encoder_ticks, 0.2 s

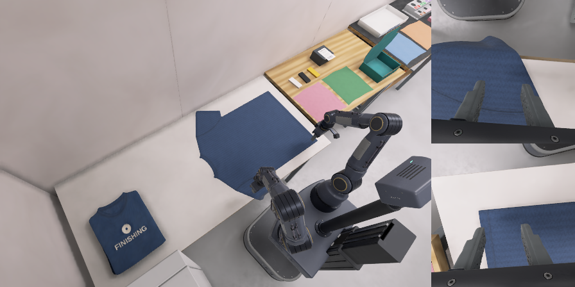R joints 14 14 -22 116 -17 41 -16, 327 -415 69, 0 0 -100, 14 99 0, 45. L joints -26 27 -5 123 -26 41 35, 348 102 72, 1 0 -100, 14 99 0, 45. Torso joints 474. Base. Camera 243 583 1355, 32 -34 -88, -68 -73 4
2210,2202,1796,3363,1856,2519,1870,45,1748,2351,1992,3451,1752,2509,2450,45,474,0,0,2048

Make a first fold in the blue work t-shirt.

2215,2205,1794,3363,1856,2513,1866,45,1740,2359,1993,3455,1749,2501,2458,45,474,0,0,2048
